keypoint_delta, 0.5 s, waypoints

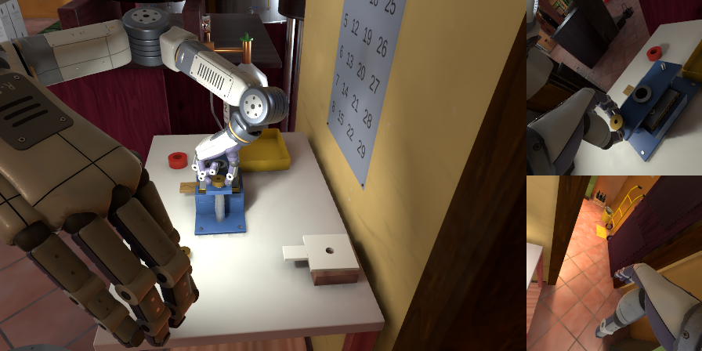R -102 200 178, 0 100 0, 92 0 -38, 96, tips 15 -12 123, 21 106 124, 4 106 125, -13 107 122, -28 104 102. L -87 470 681, 0 100 0, 96 0 -27, 27, tips 15 -25 124, 24 -67 125, 6 -67 126, -10 -40 66, -21 -39 59. Base. Camera 598, 2 56 83, 100 -3 0

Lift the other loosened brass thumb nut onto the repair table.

R500500501 L501500500481501518518501483t503465487i497518494m499519491r500500495l501499496 B500500500
